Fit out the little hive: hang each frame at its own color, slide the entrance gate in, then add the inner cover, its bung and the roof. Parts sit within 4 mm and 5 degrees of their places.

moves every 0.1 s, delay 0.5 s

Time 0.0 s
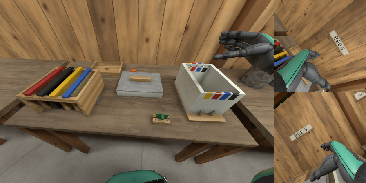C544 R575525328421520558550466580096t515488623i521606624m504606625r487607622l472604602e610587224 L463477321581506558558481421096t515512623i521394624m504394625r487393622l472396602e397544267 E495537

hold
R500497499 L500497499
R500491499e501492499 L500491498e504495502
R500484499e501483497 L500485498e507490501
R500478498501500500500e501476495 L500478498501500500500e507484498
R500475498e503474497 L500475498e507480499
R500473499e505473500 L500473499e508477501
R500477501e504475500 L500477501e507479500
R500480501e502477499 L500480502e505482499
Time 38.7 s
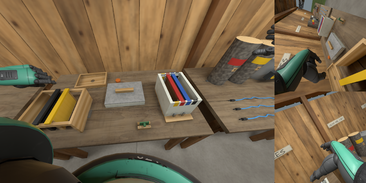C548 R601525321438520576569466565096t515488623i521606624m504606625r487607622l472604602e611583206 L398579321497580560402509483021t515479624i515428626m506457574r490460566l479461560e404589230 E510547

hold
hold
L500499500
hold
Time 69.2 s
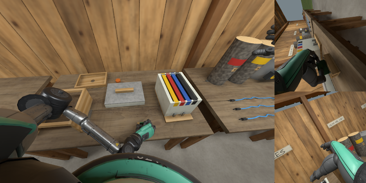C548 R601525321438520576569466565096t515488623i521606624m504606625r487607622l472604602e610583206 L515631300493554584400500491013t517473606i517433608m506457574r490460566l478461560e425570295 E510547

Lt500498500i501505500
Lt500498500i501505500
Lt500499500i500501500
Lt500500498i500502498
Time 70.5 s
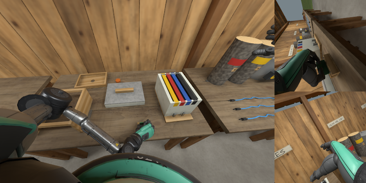C548 R601525321438520576569466565096t515488623i521606624m504606625r487607622l472604602e610583206 L515631300493554584400500492003t518467606i519442608m506457571r490460562l479461557e425570295 E510547

L500501501
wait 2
Lt500498499i501504498m500500501
Lm500501500
Lt500497499m500500499r500499499l500500499
Li501505497m500500498r500499498
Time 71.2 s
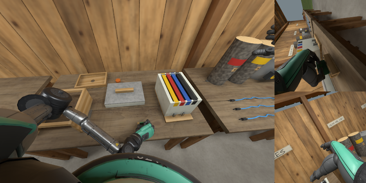C548 R601525321438520576569466565096t515488623i521606624m504606625r487607622l472604602e610583206 L515631300493554584400501492003t518467606i518441608m507456566r490458559l479459554e425570295 E510547

Lt500497498m500500497l500499498
Lm500499497r500499498
L500500500r500499498l500499498
L500494500e501496503
L500486501e500493505
L501479501t500498499e498491505
L503477499t500499499i500503498m500500501r500500501l501501501
L512480494501500501500m500501503r500501502l501501502
L524486489501500502500r500501503l501501503
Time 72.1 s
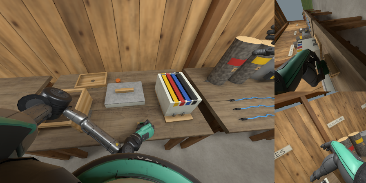C548 R601525321438520576569466565096t515488623i521606624m504606625r487607622l472604602e610583206 L515631300493554584400500492004t518467606i518441608m507455563r490457557l478458551e425569296 E510547

L538492487502499503500m500501503
L549496489503499504500e556518501
L555497496504500504500e558513499
L555497505504500504500e554507496
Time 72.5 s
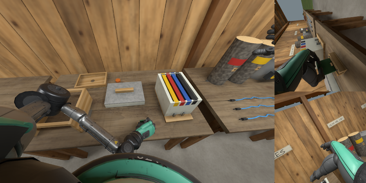C548 R601525321438520576569466565096t515488623i521606624m504606625r487607622l472604602e611583206 L516623300493554584400500491004t518467606i518441608m507455564r490457557l478459551e426567298 E510547

L553497513504500504500i501505498e549503495
L552496519504500504500t500498499m500500499e544498494
L549497523504500504500m500499498r500500499l500500499e539497493
L546497525503501503500t500497498i501506497r500499498l500499498e531504487
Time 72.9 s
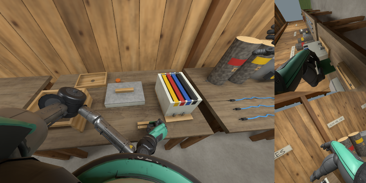C548 R601525321438520576569466565096t515488623i521606624m504606625r487607622l472604602e610583206 L534619295490551586401496491003t518467606i518441608m507456567r490458559l479459554e448574298 E510547

L539499524502501502500m500499498r500499497e520513483
L530499521502501501500m500500498l500499498e514514482
L520500516m500500498e509512484
L513500511501501500500e505509488
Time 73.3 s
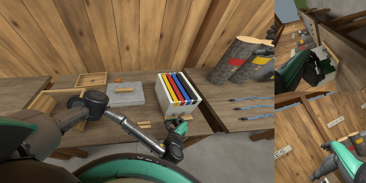C548 R601525321438520576569466565096t515488623i521606624m504606625r487607622l472604602e610583206 L557618302485544588401489489003t518467606i518441608m507456567r490458559l479459554e468574295 E510547

L506501506e502506494
Lt500498499i501505498
Lt500500499i501504498m500500501r500500501l501501501
Lm500500503r500501502l501501502
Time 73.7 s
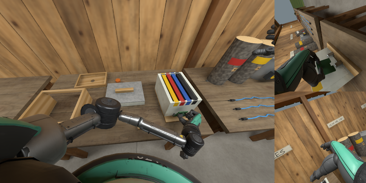C548 R601525321438520576569467565096t515488623i521606624m504606625r487607622l472604602e610583206 L572617311483541590402486488003t518467606i518441608m507455564r490457557l478458551e476579287 E510547

Lm500501503r500501503
Li500503499m500501503l500501502
hold
hold
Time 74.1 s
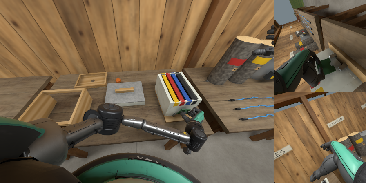C548 R601525321438520576569467565096t515488623i521606624m504606625r487607622l472604602e610583206 L575617313484540590402486489003t518467606i518441608m507455563r490457556l478458551e477581286 E510547

L500499503
L500498506e497503497
L499500507e495506495
L498503506499501500500e495506496
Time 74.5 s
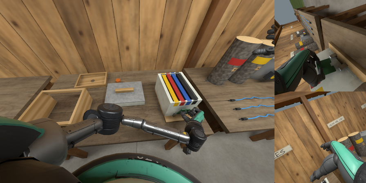C548 R601525321438520576569466565096t515488623i521606624m504606625r487607622l472604602e611583206 L575617313484540590402486489003t518468606i518442608m507456567r490458559l479460554e477581286 E510547

L499505505
L500505503
L500505500
L500505499e499506494
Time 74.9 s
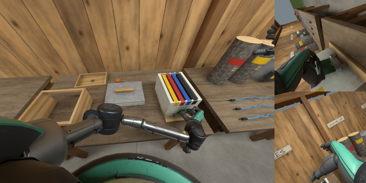C548 R601525321438520576569466565096t515488623i521606624m504606625r487607622l472604602e610583206 L575616315484540590402486489003t518468606i518442608m507456567r490458560l478460554e476582285 E510547

L501504500e500508491
L501502500e500506492
L501501500500500499500
L501501501500500498500
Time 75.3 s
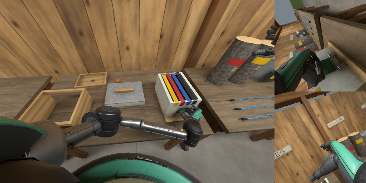C548 R601525321438520576569467565096t515488623i521606624m504606625r487607622l472604602e610583206 L575619316485541590402486490003t518468606i518442608m507456567r490458560l478460554e475583284 E510547

L499501500499500496500
L496502500499501494500
L495503500499501493500
L495504500499501493500
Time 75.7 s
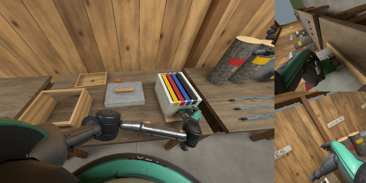C548 R601525321438520576569466565096t515488623i521606624m504606625r487607622l472604602e610583206 L575620316485541590402486490003t518468606i518442608m507456567r490458560l478460554e475586281 E510547

L497505500498500494500
L498507501497500496500
L499507501497500498500
L499508501497500499500
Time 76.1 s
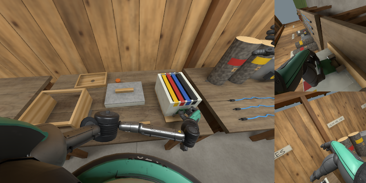C548 R601526321438520576569467565096t515488623i521606624m504606625r487607622l472604602e610583206 L575621316488543589401493490003t518468606i518442608m507456567r490458560l478460554e472587281 E510547

L499508501497500500500
L499507501498500500500
L499506500
L500505500499500500500
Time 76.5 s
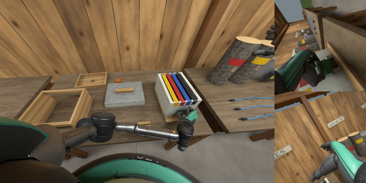C548 R601526321438520576569466565096t515488623i521606624m504606625r487607622l472604602e610583206 L574624317492547588400500491003t518468606i518442608m507456567r490458560l478460554e469588281 E510547

hold
hold
hold
hold
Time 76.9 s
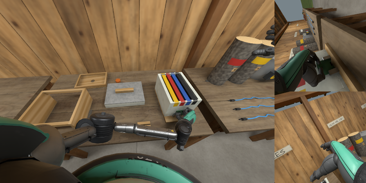C548 R601526321438520576569466565096t515488623i521606624m504606625r487607622l472604602e610583206 L573627317492550586400500491003t518468606i518442608m507456567r490458560l478460554e469589280 E510547

hold
Lt500499500i501502499
Lt501500500i500501500
Lt500501500i500499500
